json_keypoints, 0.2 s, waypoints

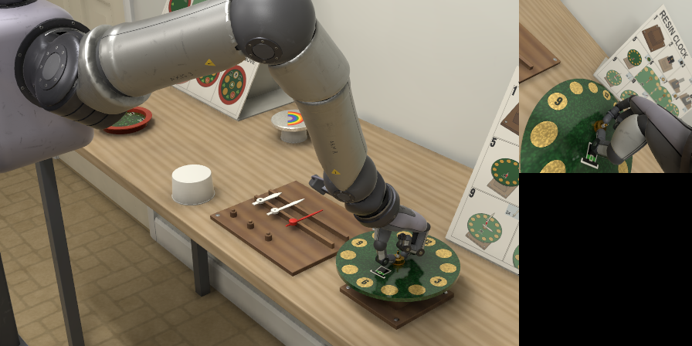R 427 -362 60, 0 1 -100, 99 -17 0, 6, tips 14 25 90, 15 50 92, 6 37 53, -8 36 47. Base. Camera -325 -1058 747, 52 72 -47, 80 -60 -4
{"arm": {"points": [426.4, -362.5, 180.2, 414.0, -359.5, 60.1, 439.4, -363.9, 60.2], "thumb": [13.6, 25.5, 90.2], "index": [15.0, 50.3, 91.5], "middle": [5.6, 37.4, 53.0], "ring": [-8.3, 35.9, 47.1]}, "base": [0.0, 0.0, 0.000]}

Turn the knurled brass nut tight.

{"arm": {"points": [424.4, -362.1, 178.5, 416.3, -356.1, 58.5, 432.4, -368.0, 58.5], "thumb": [15.4, 33.1, 87.2], "index": [16.0, 42.7, 87.7], "middle": [5.6, 36.9, 53.6], "ring": [-8.2, 35.4, 47.4]}, "base": [0.0, 0.2, 0.000]}
